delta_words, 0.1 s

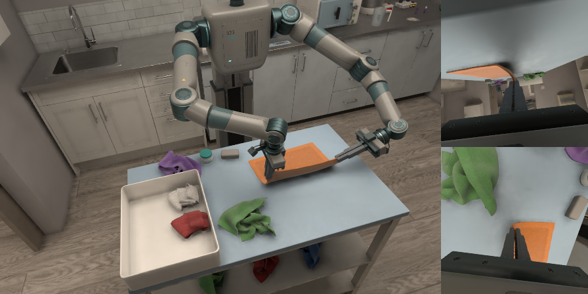R 129 842 774, -4 99 16, -25 -16 95, 4. L 436 850 856, -91 35 -24, 25 0 -97, 3. Base. Camera 1761, -5 66 75, 100 7 0

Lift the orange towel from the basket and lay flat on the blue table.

R right 7 down 21 near 23 tipaway 1 open 2 L right 6 down 21 near 24 tipright 1 close 1 B500500500
